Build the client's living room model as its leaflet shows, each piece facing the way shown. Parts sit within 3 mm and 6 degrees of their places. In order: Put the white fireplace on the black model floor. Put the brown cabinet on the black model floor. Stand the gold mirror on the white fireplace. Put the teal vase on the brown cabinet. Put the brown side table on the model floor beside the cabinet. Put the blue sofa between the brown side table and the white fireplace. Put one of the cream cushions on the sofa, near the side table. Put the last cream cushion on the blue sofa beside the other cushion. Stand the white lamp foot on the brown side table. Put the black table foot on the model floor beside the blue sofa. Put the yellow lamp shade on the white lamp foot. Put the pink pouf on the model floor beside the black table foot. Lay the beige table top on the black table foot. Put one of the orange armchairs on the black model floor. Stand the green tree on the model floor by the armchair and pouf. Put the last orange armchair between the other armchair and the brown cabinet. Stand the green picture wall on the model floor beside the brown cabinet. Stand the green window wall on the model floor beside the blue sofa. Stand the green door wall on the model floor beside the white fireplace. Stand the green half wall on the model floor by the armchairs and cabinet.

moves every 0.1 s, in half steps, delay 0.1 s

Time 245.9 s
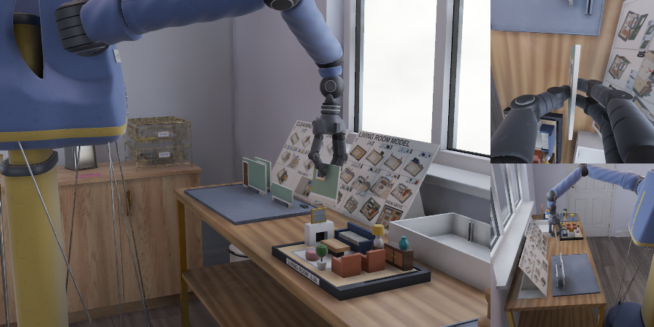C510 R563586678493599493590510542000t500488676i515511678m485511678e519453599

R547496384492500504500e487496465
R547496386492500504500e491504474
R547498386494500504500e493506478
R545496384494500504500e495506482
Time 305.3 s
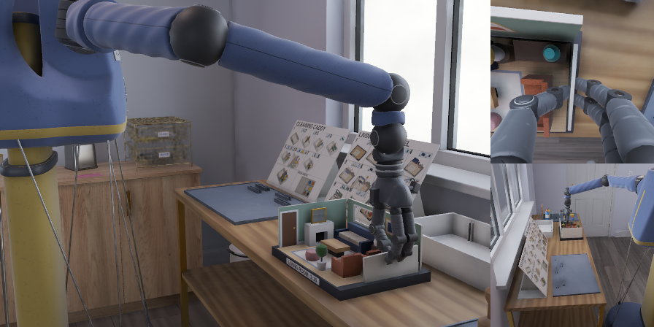C510 R581608549504600496541494409000t500487676i515510678m485510678e476487533

hold
hold
hold
Rt500510496i500492497m500491496
Rt500501500i500499500m500499500
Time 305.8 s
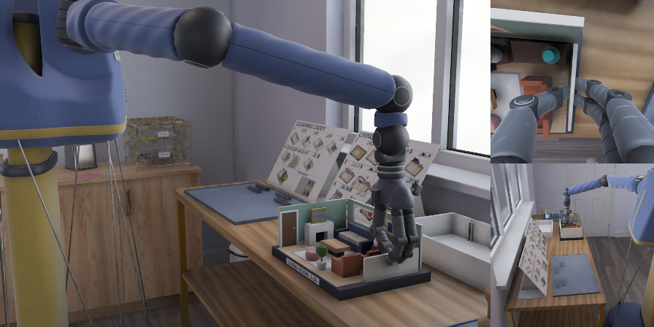C510 R581609549503600495541494409000t500487676i515510678m485510678e477487534

Rt500498500i500501500m500501500
Rt500497500i500503500m500503500
Rt500497499i500504499m500504499
hold
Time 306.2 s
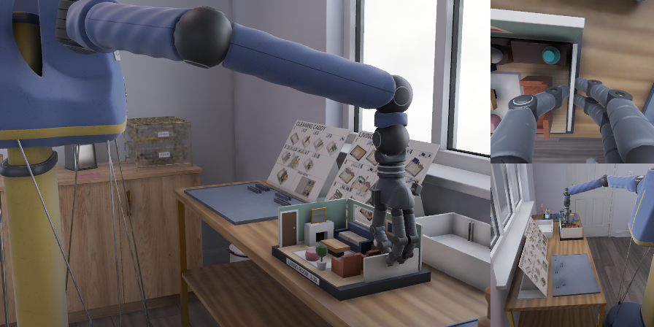C510 R581609549503600495541494409005t500485677i515512678m485512679e478487534

Ri500503500m500504500
Rt500499500
R498484502
R498460502i500501500
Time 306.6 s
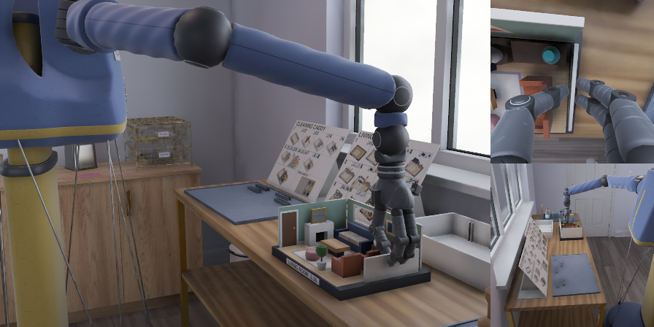C510 R581609549503600495541494409010t500483676i515515678m485516678e478487534

R496432502t500491501i500510500m500509500
R494412502t500483501i500518500m500517500
R494406504t500477500i500522500m500521500e498488496
R494416508t500483500i500518500m500518500e496502498
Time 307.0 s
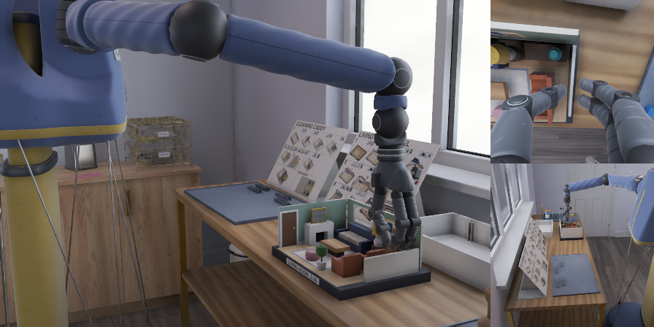C510 R581597549504600495541494409025t500475677i515523678m485523678e475483531

R494428508i500510500e504502502
R496444504502500502500e508490504
R498468504e510488506
hold
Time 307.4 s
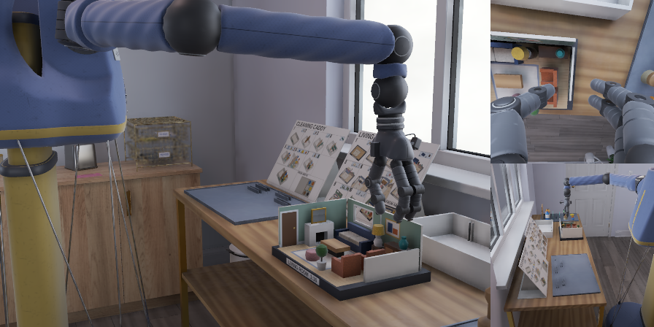C510 R580581550504600495541494409059t500459677i515540678m485540678e473481530

R496496502
hold
hold
hold
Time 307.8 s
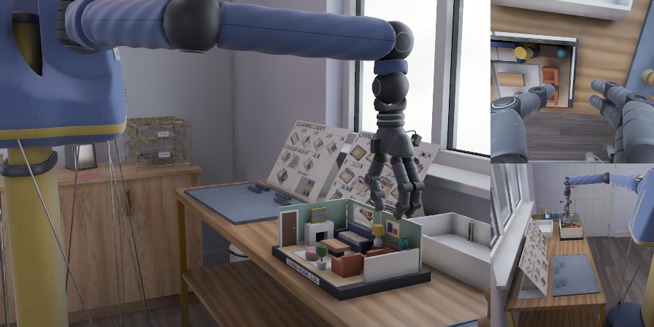C510 R580581550503600496541495409059t500459677i515540678m485541678e473480530

hold
hold
hold
hold
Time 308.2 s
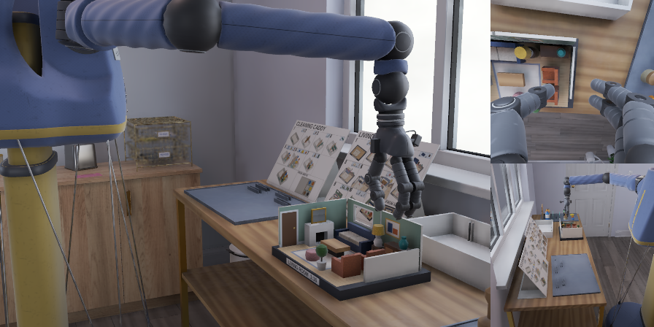C510 R580581550503600496541495409059t500459677i515540678m485541678e473480530

hold
hold
hold
hold
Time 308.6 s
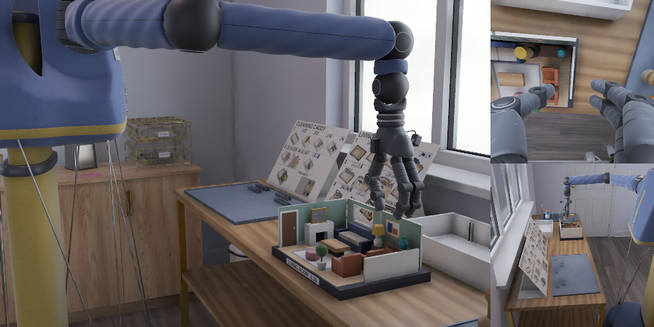C510 R580581550503600496541495409059t500459677i515540678m485541678e473480530

done
